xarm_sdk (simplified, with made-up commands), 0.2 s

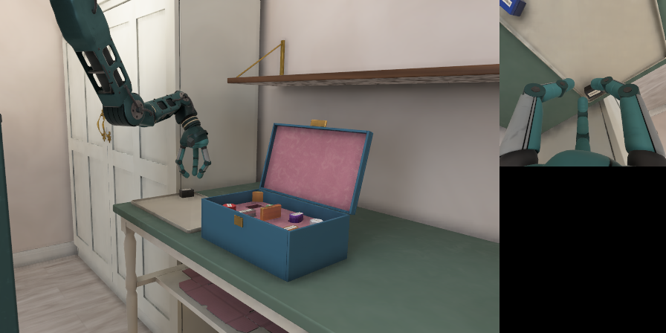R 481 186 103, 0 5 -100, -45 89 5, 31, tips 0 -24 152, 21 12 152, -20 12 153. Base. Camera -91 -983 349, 56 81 -17, 83 -56 2
arm.set_servo_cartesian([481.2, 186.1, 102.7, 177.3, 1.4, -153.4])
arm.set_gripper_position(179)
arm.move_thumb(0.0, -24.1, 152.3)
arm.move_index(20.7, 12.0, 152.2)
arm.move_middle(-20.4, 11.8, 152.7)
base.move(0.0, 0.0, 0.0)

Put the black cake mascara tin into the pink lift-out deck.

arm.set_servo_cartesian([479.5, 233.5, 87.9, 176.8, 1.8, -152.3])
arm.set_gripper_position(180)
arm.move_thumb(0.0, -23.7, 152.2)
arm.move_index(20.6, 12.3, 152.2)
arm.move_middle(-20.6, 11.7, 152.6)
